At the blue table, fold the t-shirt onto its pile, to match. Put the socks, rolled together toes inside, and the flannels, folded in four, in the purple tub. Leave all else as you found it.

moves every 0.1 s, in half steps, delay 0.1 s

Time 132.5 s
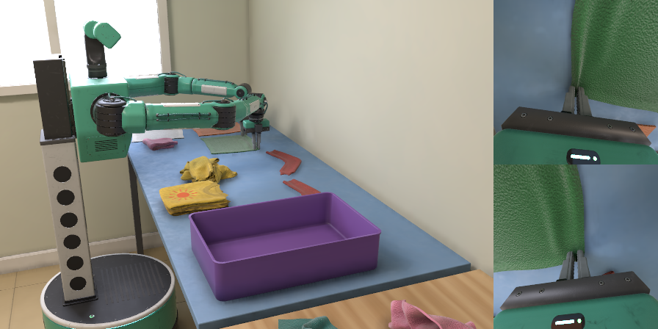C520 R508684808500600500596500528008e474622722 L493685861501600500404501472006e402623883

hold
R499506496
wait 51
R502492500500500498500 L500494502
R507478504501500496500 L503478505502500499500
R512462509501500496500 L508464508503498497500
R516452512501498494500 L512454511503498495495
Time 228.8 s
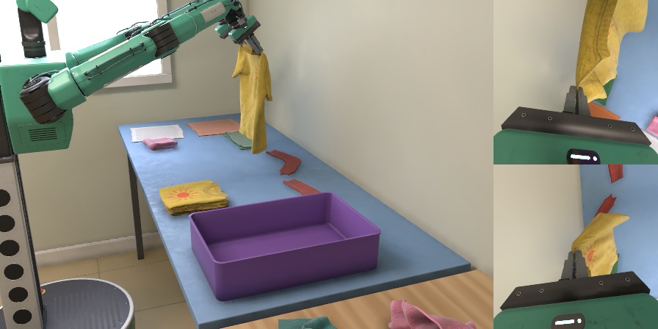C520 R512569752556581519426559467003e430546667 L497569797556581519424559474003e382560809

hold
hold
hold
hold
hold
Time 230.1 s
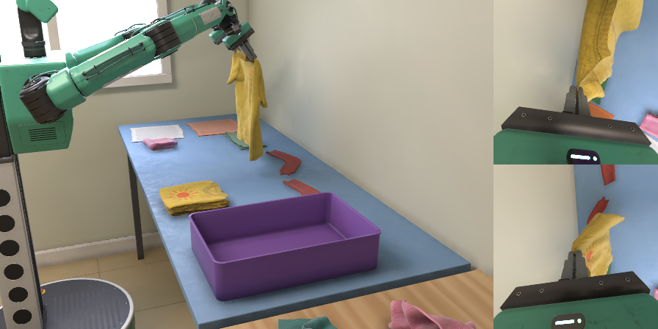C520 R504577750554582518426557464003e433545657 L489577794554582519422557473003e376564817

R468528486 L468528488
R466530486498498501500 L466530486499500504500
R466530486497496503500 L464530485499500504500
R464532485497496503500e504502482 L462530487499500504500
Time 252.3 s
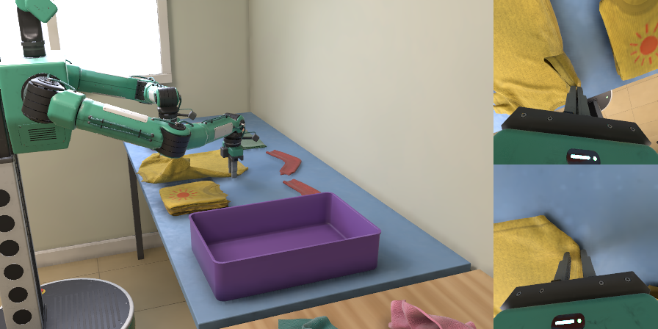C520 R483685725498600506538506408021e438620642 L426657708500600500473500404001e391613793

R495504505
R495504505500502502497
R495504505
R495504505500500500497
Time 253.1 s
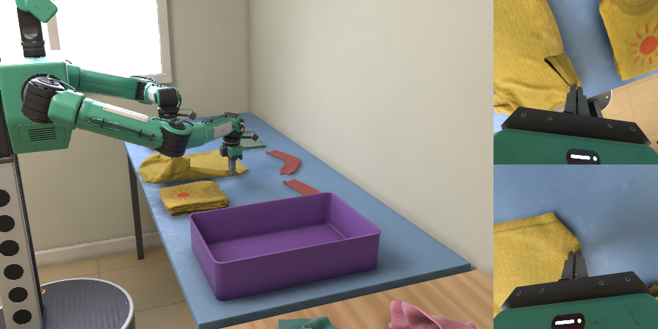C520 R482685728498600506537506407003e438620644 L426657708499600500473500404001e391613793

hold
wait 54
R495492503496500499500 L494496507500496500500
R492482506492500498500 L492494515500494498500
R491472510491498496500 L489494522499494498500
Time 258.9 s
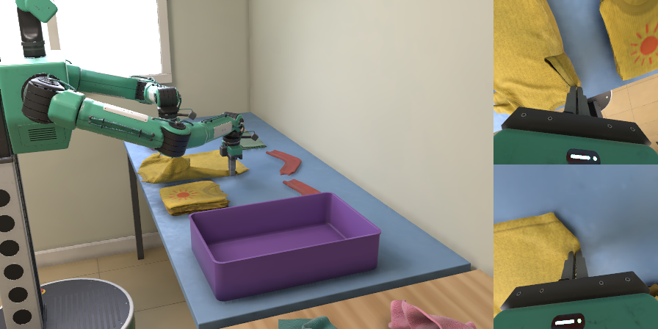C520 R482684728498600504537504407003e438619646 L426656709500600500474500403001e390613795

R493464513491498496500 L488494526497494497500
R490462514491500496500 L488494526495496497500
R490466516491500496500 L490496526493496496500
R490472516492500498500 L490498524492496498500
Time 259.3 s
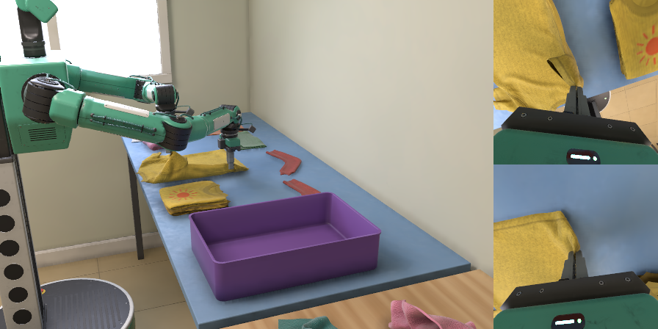C520 R481677731501600497538497408003e439615650 L423655714502600497478497403001e386614802

R492480515494500499500 L491498519494496499500
R494488509
R498494500498500500500 L498498501
hold
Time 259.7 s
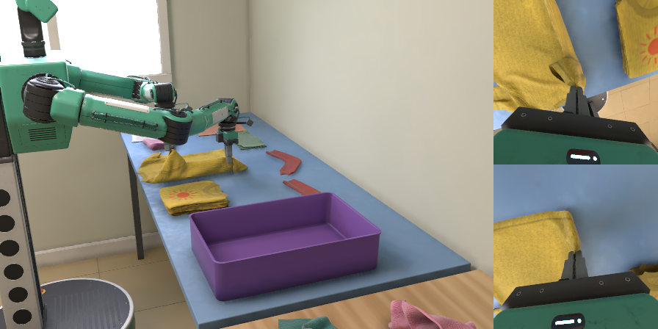C520 R479673734502600493538493408003e439613654 L422655717503600493480494402001e384615805

hold
hold
hold
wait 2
R495498503499500498500 L494500507496500499500
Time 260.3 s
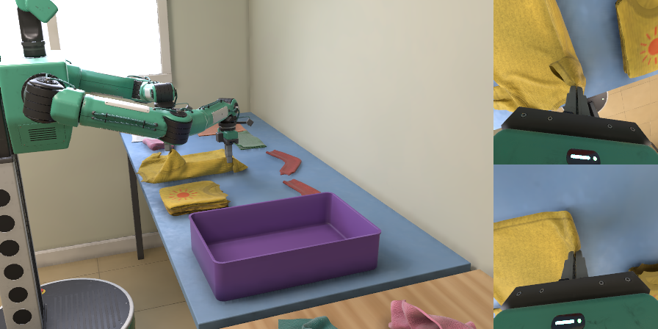C520 R480673733502600493538493408003e439613654 L422655718503600494480494402001e384614805

R494498509497500497500 L490502514494498501500
R492496515495500497500 L489504520492498500500
R492496515495500497500 L489504520490498500500
R493498513495500497500 L487506521487498501500
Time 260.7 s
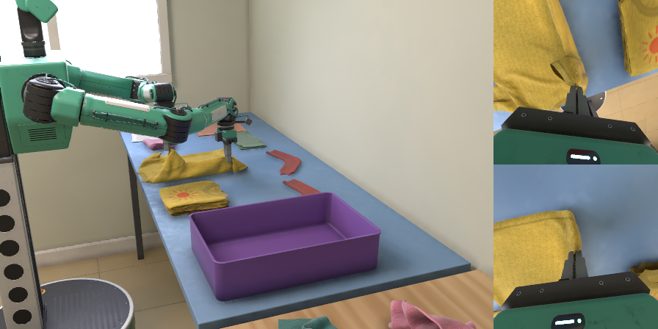C520 R479673736504599490538489408003e438612657 L421656721503599488481488403001e379617811

R492498515495502497500 L486510523487498501500e464510537
R492498517493502496500 L486512525485498501500
R492498515493500496500 L486514525485498503500
R490498514493500496500 L485516527485498503500
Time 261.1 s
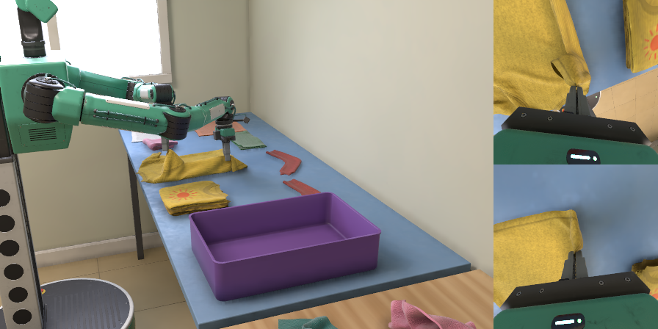C520 R477673740507599484537483409003e436612663 L418659727502597477482478404001e370620819

R490500514493500496500 L488518526485500503500
R492504515492500498500 L486522525485500505500
R492506515492500498500 L488526526485498505500
R493508513491500496500 L488528524485498503500
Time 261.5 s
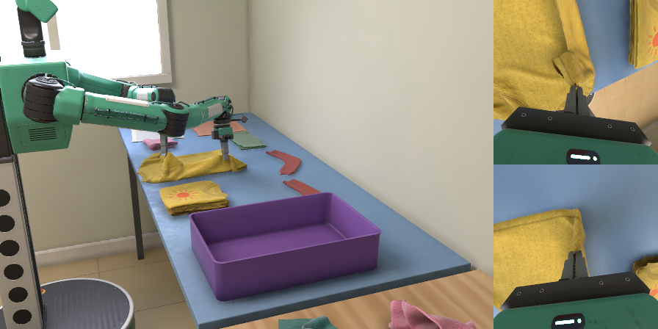C520 R476674743508597479536477410003e434611670 L415664733499594466484466407001e360624825

R491508512491500496500 L489530522485500503500
R493508511493500496500 L490530518485500505500
R494510509495500497500 L490530514486500505500
R494510507495500497500 L493530513488500505500
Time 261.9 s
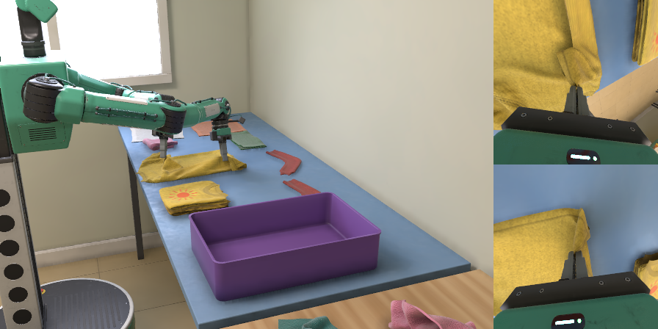C520 R475677746511596473536471411003e431611677 L413671738497589455485455412001e351628829

R497510505495500497500 L494530509488500505500
R495510505495500497500 L494528509491498504500
R495508503495500497500 L494526507491498504500
R495508503494500499500 L495522503493500504500
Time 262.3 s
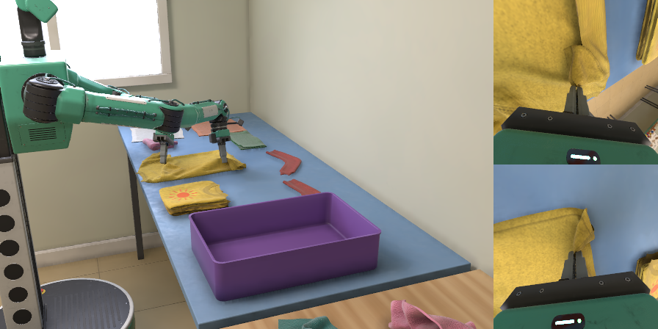C520 R474679748513594469535466413003e428612682 L412677740494585448488448415001e346632830

R498506501496500499500 L497520503493500502500
R498502500
L498502500
hold
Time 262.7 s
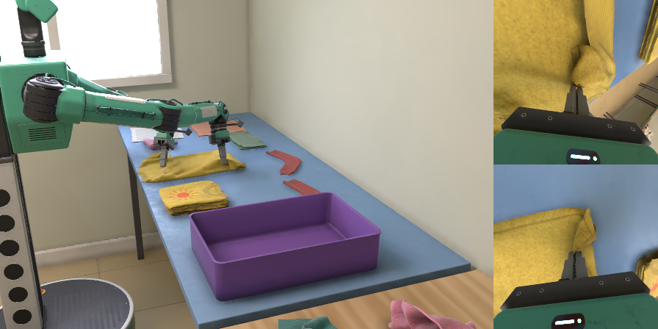C520 R474681749514593467535464413003e426612684 L412680741493584446488445417001e344633830

hold
L499498498
hold
R497498495 L499498496
hold
R499498496 L499498496
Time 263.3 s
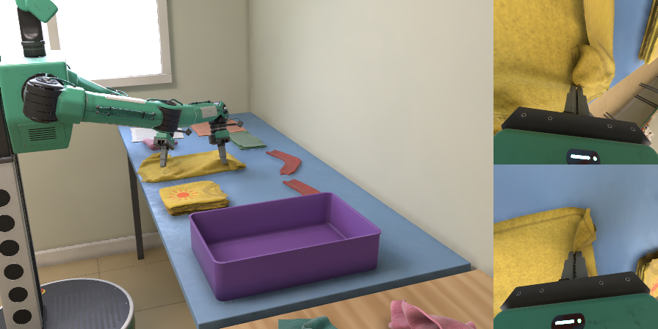C520 R474681748514593467535464413003e427612684 L412680741493584446488445417001e344633830

hold
hold
R499498498500500500506 L499498498500500500510
R499498498500498500513 L499498498500500500514
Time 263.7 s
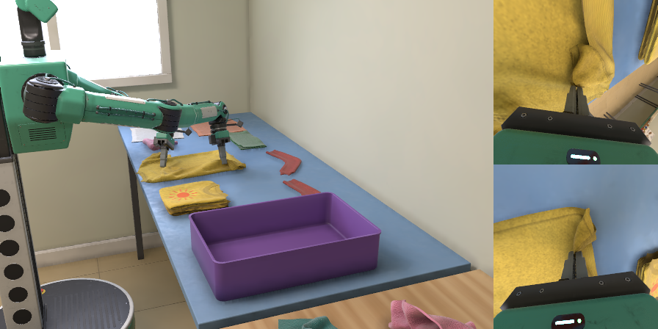C520 R474681748514593467535464413008e427612684 L412680741493584446488445417011e344633830

R497496497 L498496500
R496496499500500500506 L498496501500500500507
L500496502502500500500
R496496501502500500500 L500496502
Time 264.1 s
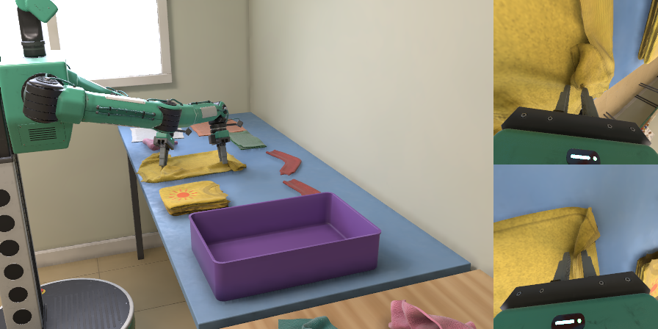C520 R474681749514593467535464414022e426612685 L412680741493584446488446417022e344633830

R495496505504500501500 L501496504504500501500
R493496511505500503500 L500496510506500499500
R492496515507500504500 L499494514509500498500
R492494515508500502500 L500494518508500500500
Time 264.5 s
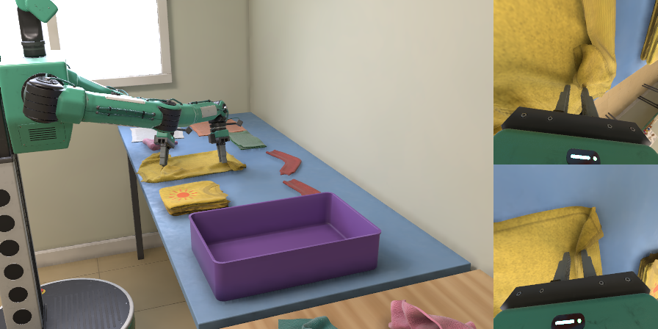C520 R473680751512595470536468412022e426612685 L412679744493586450488449415022e344631831

R493494513508500502500 L501492521508500500500
R494492507507500504500 L501488521509500498500
R498486501511500505500e511492488 L499482520513498499500
R500476498513500505500 L500476518516494500500
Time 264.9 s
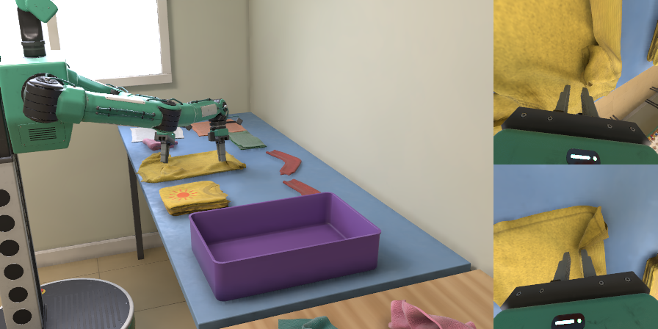C520 R472679754509597476537475410022e427611684 L412677749494590456489456411022e344628833

R505466497513500505500 L502468519518492500500
R507462498513500505500 L501464521520494501500e517466508
R507464498513500505500 L500464525520494501500
R509468496513502505500 L500468527518492500500
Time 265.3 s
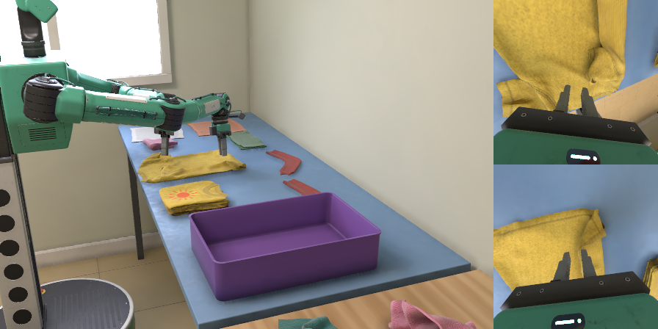C520 R474671754506599486537485408022e431609678 L413670754496595469494469405022e347622834

R509474496512512503500 L503472532516492500500
R510480492508522502500 L504476536515490499500
R512484484506528501500 L507480541512488501500
R516486477506530501500 L508482543510486500500
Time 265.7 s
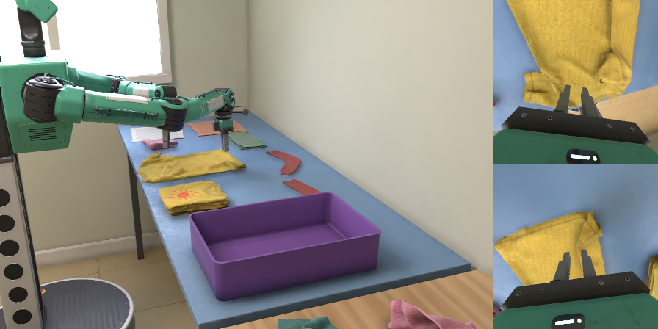C520 R476667753502600492524492403022e433608674 L414665762497598479501479402022e347617836

R519488472506530499500 L511482548512486501500
R520488468506530499500 L514482553512488501500
R523488462506532501500 L517484558512488501500
R524490459506532501500e513500470 L518486562512488501500
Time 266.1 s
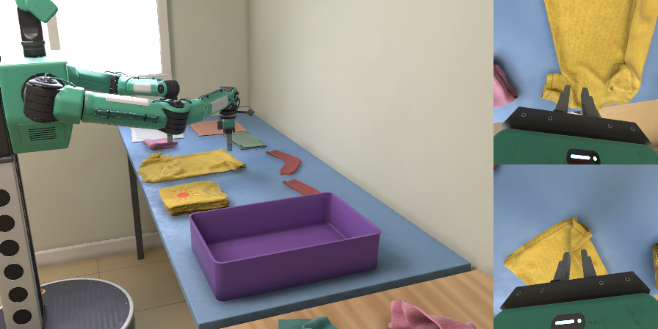C520 R481664746501600497501497400022e436609667 L417662774498599488511488401022e345613839

R527494455504530501500e510498465 L517488566512488501500
R527496457504528499500e510500467 L518490564510488500500
R515496473504518499500 L509494539506492499500
hold
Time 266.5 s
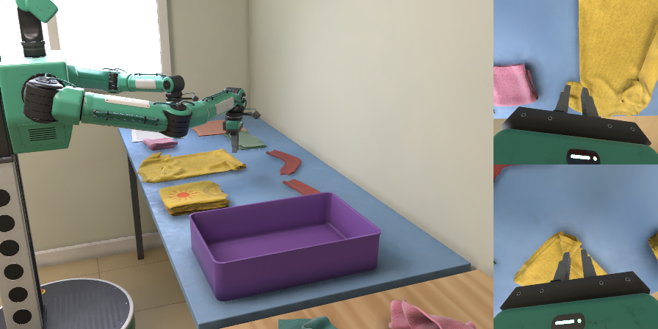C520 R487664738500600500481500402022e439609659 L421660787499600494519495402022e343611840

hold
L499498498
R499500498 L500498498
R497504497 L507498506502498500500
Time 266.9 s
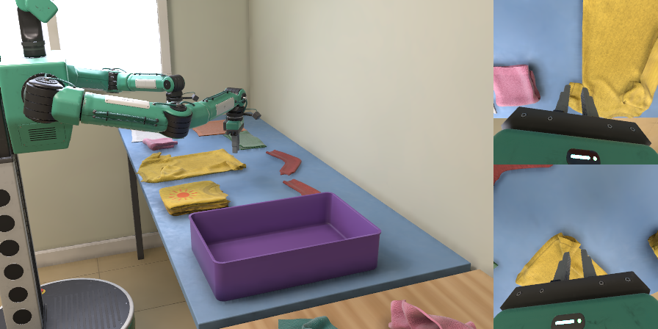C520 R487664738500600500481500402022e439609659 L421660787499600494519495402022e343610840

R495510497500500500503 L513498513502496499500
R495514497 L518498521502494499500
R495518497500500500505 L519498525504492499500
R492520498 L522498530504490499500
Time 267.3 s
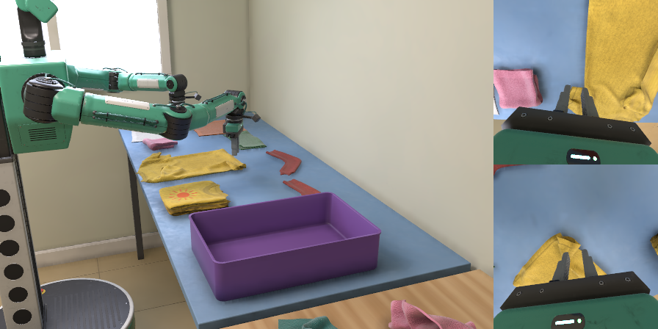C520 R486667738500600500481500402027e438611658 L425660792500600497523497403022e344610840

R492520498500502500500 L524498530504490499500
R493520496 L522496528504492501500
R495518497502502500503 L521498526504492501500
R495516497 L517498523502492499500e511492496
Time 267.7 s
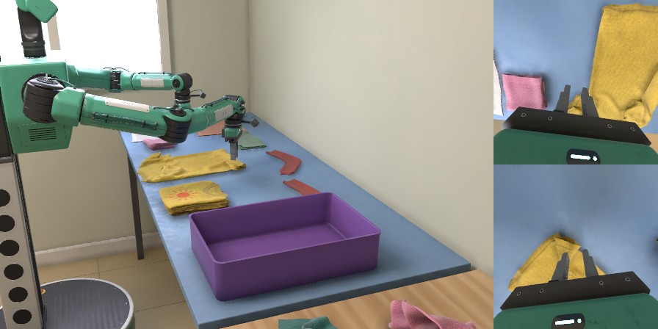C520 R485672738500600500480500402030e437614658 L430660799499600499530499405022e346610839

R495512497500500500500 L514496518502494499500
L508496510
hold
hold
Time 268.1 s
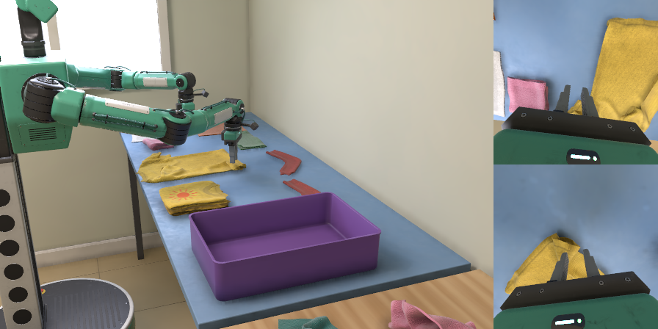C520 R484674738500600500480500402030e437615658 L432660801500600500533500405022e347608839

hold
R499498496504500499500
R499498494509500498500
R500500492513500499500
R500500492513500497500
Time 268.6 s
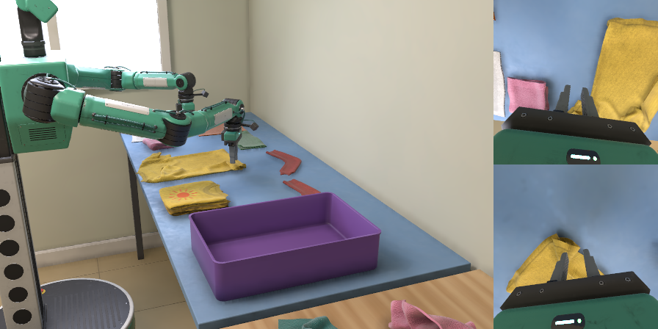C520 R484674738501600504480504402030e438616654 L432660801500600500533500405022e347608839

R499502494515500497500
R498502493517502498500
R498504493519502496500
R499504494520500494500
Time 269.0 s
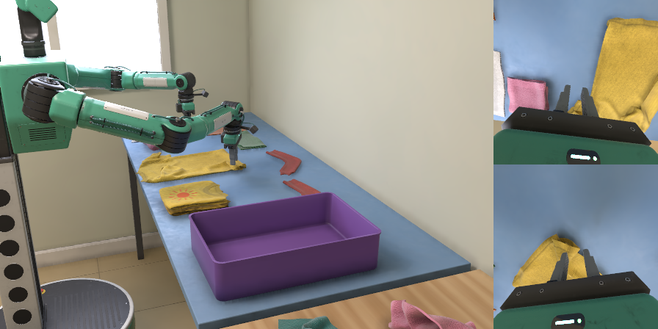C520 R484675737503599516480516403030e438620645 L432660801500600500533500405022e347608839

R499508496519500496500
R499508498519500496500
R499512498517500496500
R499512498517500496500
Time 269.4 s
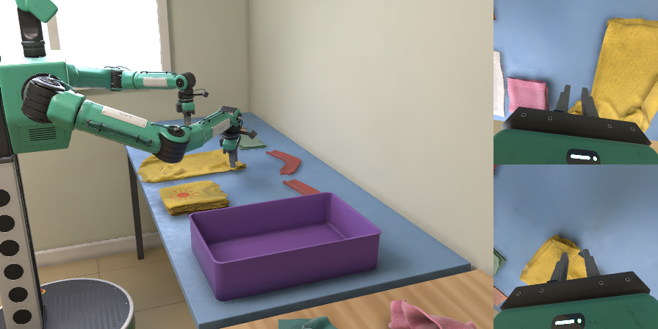C520 R484677736506595530481530407030e436625637 L432660801500600500533500405022e347608839

R499512498515500497500
R499512498513500497500
R500516500e495510495
R501520502e498504508
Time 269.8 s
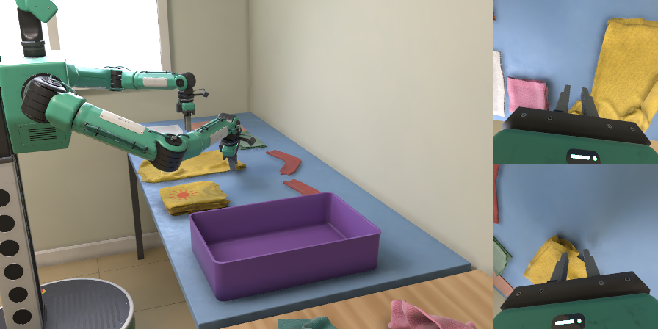C520 R484680736508592539481540410030e435629633 L432660801500600500533500405022e347608839

R500512502
R498504500
hold
R498500500502500500500
hold
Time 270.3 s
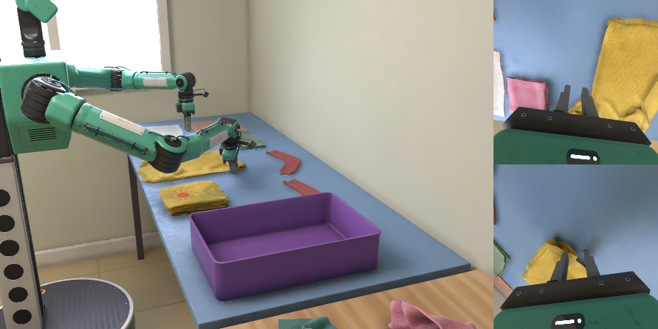C520 R485683736508592539481540410030e435629634 L432660801500600500533500405022e347608839

R498500500500500500495
R500498502
R499496504500500500495
R501494504
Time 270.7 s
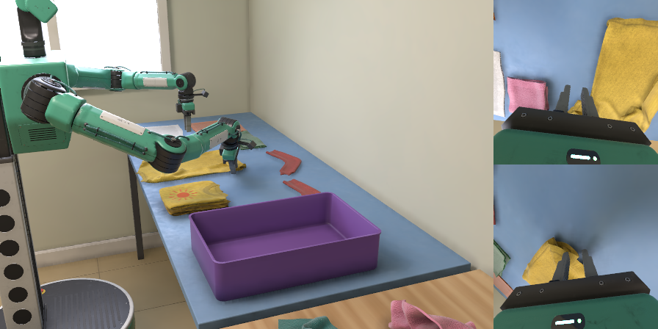C520 R485683737508592539481540410020e435629635 L432660801500600500533500405022e347608839

R500492502502500500493
R500492502
R500494502500500500497
R499494504
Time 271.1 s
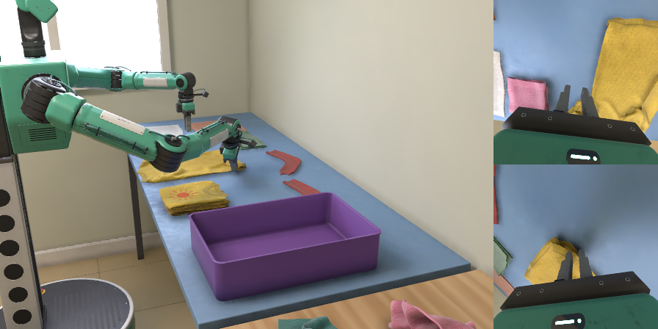C520 R485682738508591540481541411010e435629636 L432660801500600500533500405022e347608839

R499494504500500500496
R499494504
R499494504500500498495
R500494502
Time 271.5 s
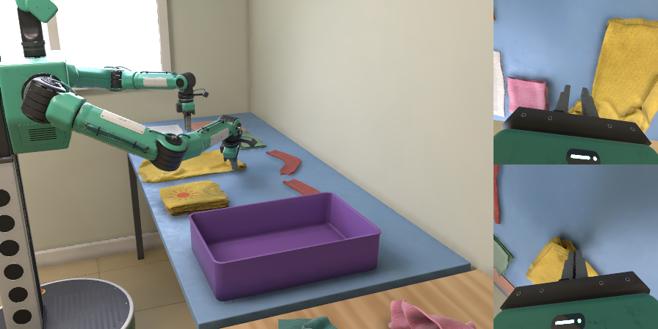C520 R485681739508591540481541411002e435628637 L432660801500600500533500405022e347608839

R500496500500500500500
R498496500
hold
R499498498
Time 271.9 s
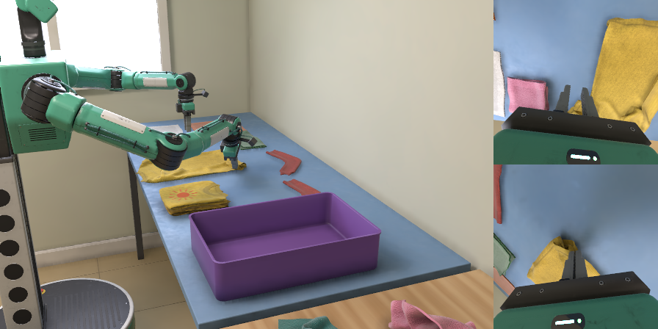C520 R485680740508591540481541411002e435628637 L432660801500600500533500405022e347608839

hold
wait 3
R500492502494500501500
R499486506487500503500
R500480508483500504500
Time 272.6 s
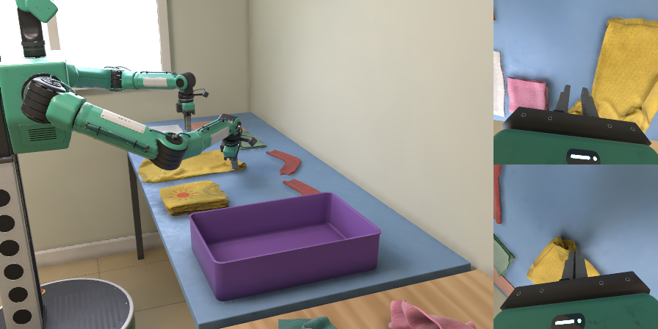C520 R486680740508593537481537409002e436626640 L432660801500600500533500405022e347608839

R502478509481500504500
R502478511481500504500
R500478510479500503500
R500480508481500504500
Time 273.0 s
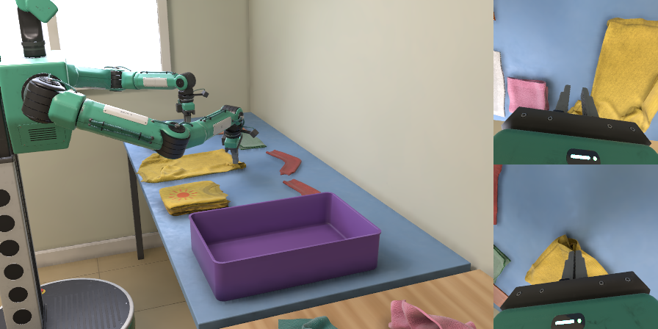C520 R486676743504597523480523405002e437619651 L432660801500600500533500405022e347608839

R501484506485500503500
hold
R499496498
R499498496500500500500
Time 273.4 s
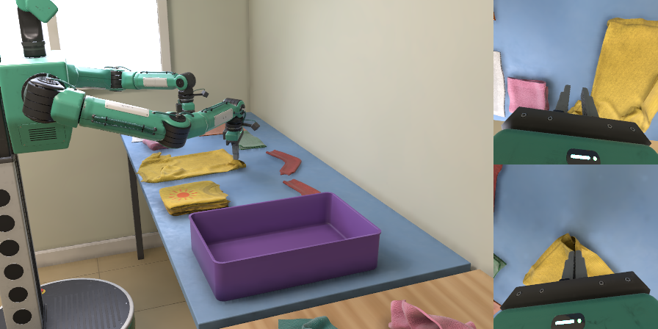C520 R487673744503599514479514403002e437617657 L432660801500600500533500405022e347608839

hold
hold
R501496506
R505496514
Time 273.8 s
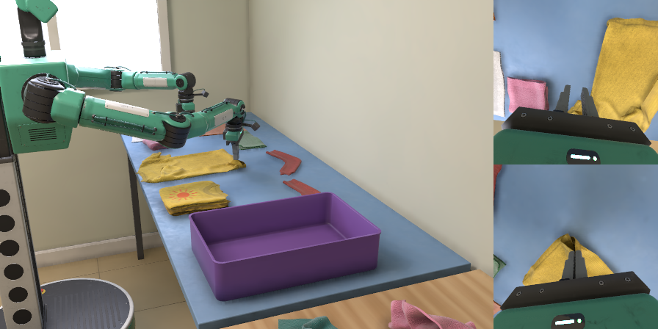C520 R487673744503599514479514403002e437616658 L432660801500600500533500405022e347608839

R507498520502500499500
R507498520504500499500
R507498522
R509498523502500499500
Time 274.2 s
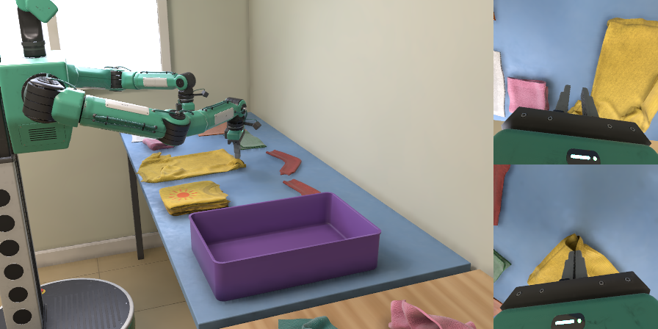C520 R489673749503599516480516403002e435615664 L432660801500600500533500405022e347608839

R505504524
R506512520
R504516517
R503518515
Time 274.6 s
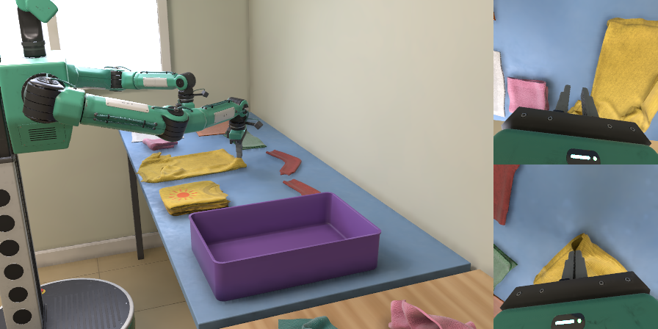C520 R491675755503599516480517404002e432614672 L432660801500600500533500405022e347608839

R500520510
R499518506
R498508501
hold
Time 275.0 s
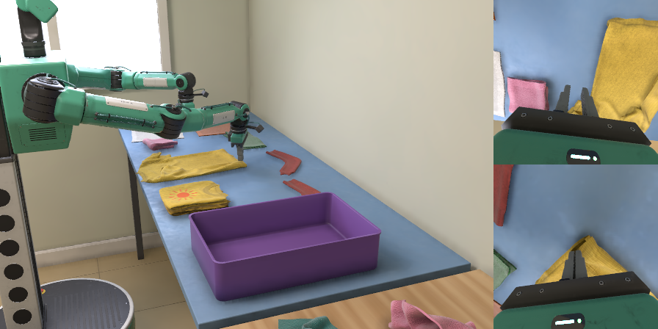C520 R491680757504599516480517404002e430615677 L432660801500600500533500405022e347608839

hold
hold
hold
R499498498500500500510
R499498498502500500516
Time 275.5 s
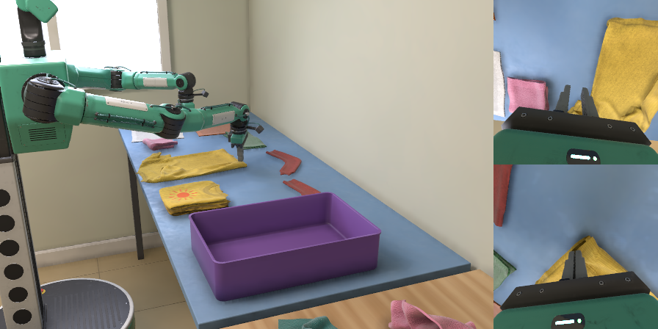C520 R491680757504599516480517404011e430614677 L432660801500600500533500405022e347608839

R498496500
R496498499500500500508
R496496499500500500500
R498496501502500500500
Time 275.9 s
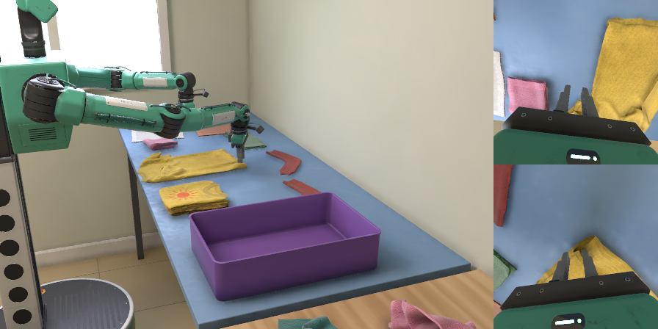C520 R492680758503599517480517404026e430614678 L432660801500600500533500405022e347608839

R501494506504500499500
R499494512507500498500
R499492512509500498500
R500488510507500498500
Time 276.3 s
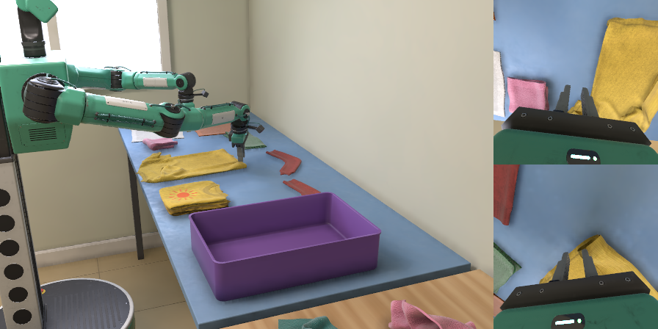C520 R492679761504598521480522404026e429614678 L432660801500600500533500405022e347608839

R499484506502498499500
R494480499498496501500
R490472491494496501500
R488464489492496500500
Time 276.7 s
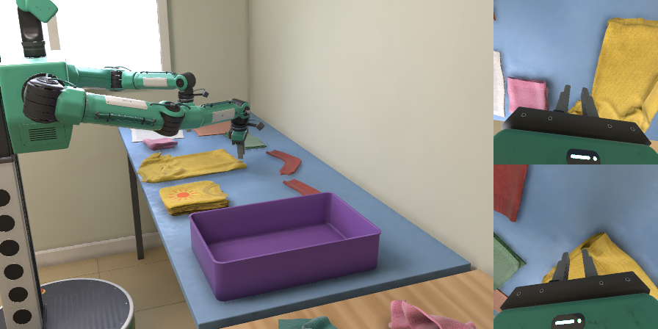C520 R491675762504598520482521404026e430612679 L432660801500600500533500405022e347608839

R485458484489496502500
R484458482489496502500e507474496
R489474487
R494488492
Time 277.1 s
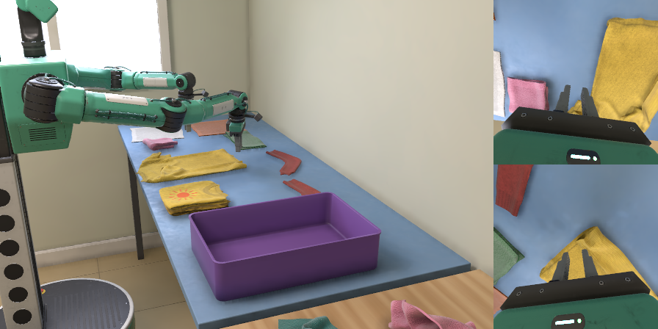C520 R489668759503599514485514402026e432608677 L432660801500600500533500405022e347608839

hold
hold
R485494492 L508498500
R470490487 L518498504
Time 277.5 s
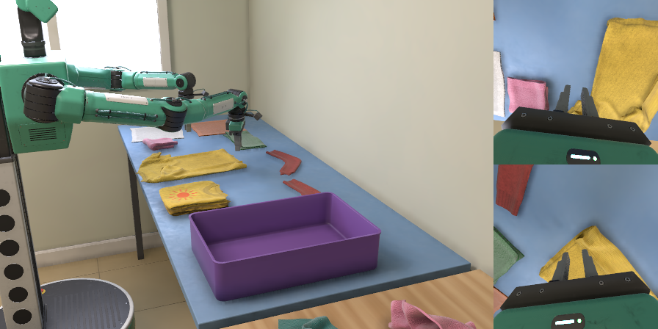C520 R488667759503599514484514402026e433609675 L433660802500600500533500405022e347608839

R463490483498498500500 L523496506
R461488484 L523496506
R456486485498500501500 L525498506
R454488485 L527498508
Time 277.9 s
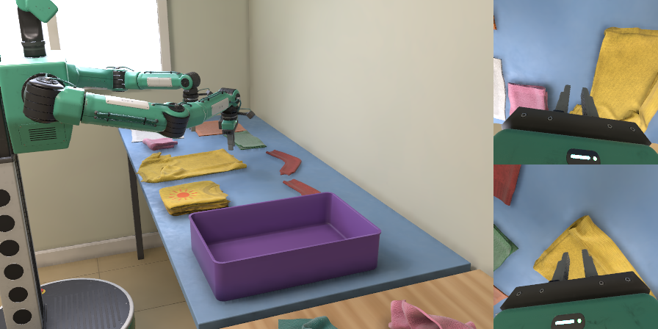C520 R479665756503599512485513402026e435612666 L438660803500600500533500405022e351608837

R452488484 L529496509
R450488484498500501500 L531498507500498498500
R446488485 L531498507
R446488485e505504479 L531498509
